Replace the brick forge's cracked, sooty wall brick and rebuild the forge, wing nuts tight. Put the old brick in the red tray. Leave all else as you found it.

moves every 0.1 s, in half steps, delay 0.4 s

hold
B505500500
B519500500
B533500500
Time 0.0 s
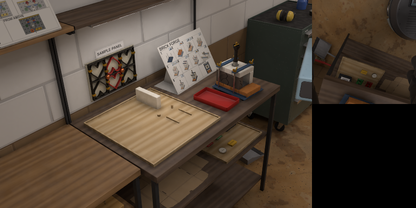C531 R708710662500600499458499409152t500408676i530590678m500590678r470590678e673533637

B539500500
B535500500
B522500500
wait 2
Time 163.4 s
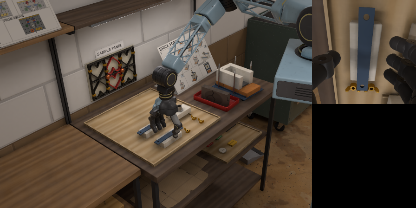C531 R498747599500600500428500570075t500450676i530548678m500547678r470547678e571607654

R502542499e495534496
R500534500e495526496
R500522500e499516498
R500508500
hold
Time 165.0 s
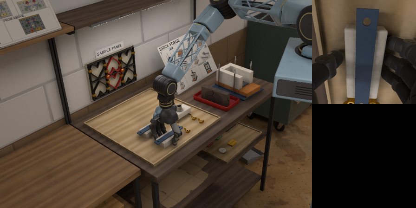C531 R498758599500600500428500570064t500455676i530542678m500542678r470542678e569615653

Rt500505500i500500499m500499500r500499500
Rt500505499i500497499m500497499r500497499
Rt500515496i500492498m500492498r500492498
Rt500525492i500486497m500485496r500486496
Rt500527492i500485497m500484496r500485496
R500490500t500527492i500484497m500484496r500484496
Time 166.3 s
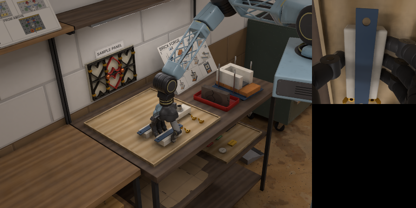C531 R498754600500600500428500570050t500462675i530536678m500536678r470536678e570611653

R558472585499502498500e578464527
R558472585e575464522
R558474585502502499500e575468519
R558472585e579468517
R556472586e574470513
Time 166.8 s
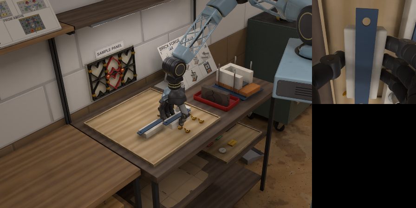C531 R510742617500600500429500570050t500462675i530536678m500536678r470535678e588600662

R558472585499502498500e572472509
R558472585e570470506
R557472587502502499500e571470503
R558472585502502499500e570474501
R558472585500502500500e564480500
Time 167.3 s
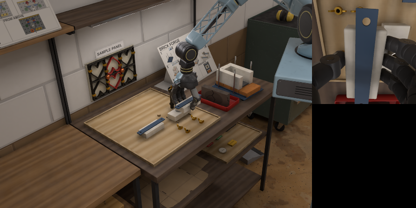C531 R525735641500600500430500571050t500462675i530536678m500536678r470535678e610591667

R558472585500502500500e564482498
R558474585e563484497
R558472585502502499500e557488495
R558472585e554490494
R558472585500502500500e552490494
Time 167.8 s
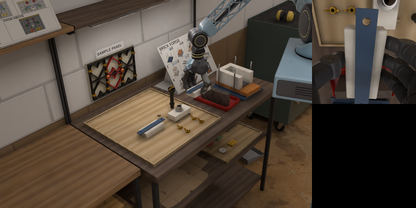C531 R541728664500600500431500572050t500462675i530536678m500536678r470535678e630584668

R556472586500502500500e547494494
R556472586e543498494
R557472583502502499500e543502494
R558472585e538502494
R558472585502502499500e534504495
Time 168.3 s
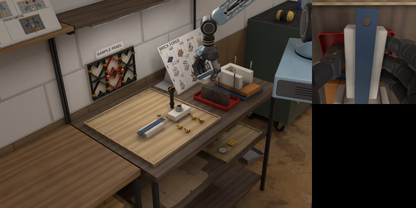C531 R556721688500600500432500574050t500462675i530536678m500536678r470535678e646581667

R558472585e529504495
R559476584500502500500e521506497
R558486585500502500500e518516499
R557502583502502499500e514534504
R547524570502502499500
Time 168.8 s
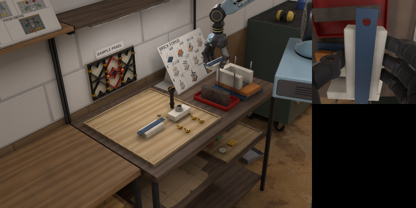C531 R572714711500600500433500575050t500462675i530536678m500536678r470535678e658582665

R531546547
R514554524
R502546508
R500528500e498522504
Re503510501
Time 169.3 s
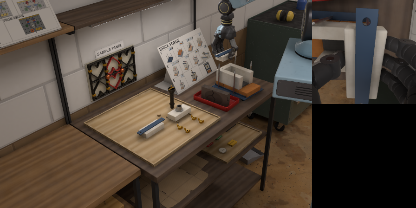C531 R587714734500600499435501576050t500462675i530536678m500536678r470535678e663589666

R501500497
R499498498
hold
R500500500
R500508500
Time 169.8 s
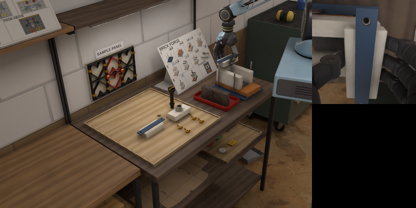C531 R589724737500600499435501576050t500462675i530536678m500536678r470535678e661597667

R500514500
R500514500
R498512501
R498512501
R498512501
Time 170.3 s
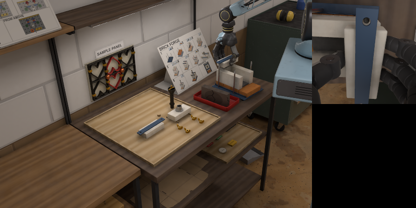C531 R589725737500600500435500576050t500462675i530536678m500536678r470535678e661598667

R500512500
R499508498
R499502498
hold
hold
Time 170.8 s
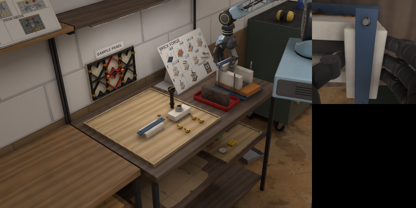C531 R589729737500600499435500576050t500462675i530536678m500535678r470535678e659600668

R500500500t500514497i500492499m500492499r500492499
Rt500499500i500499500m500499500r500499500
Ri500501500m500501500r500501500
hold
Rt500500499i500501500m500501500r500501500
Ri500501500m500501500r500501500
Rt500496500i500505500m500505500r500505500
Rt500491501i500510500m500509500r500509500
Rt500488501i500510500m500510500r500510500
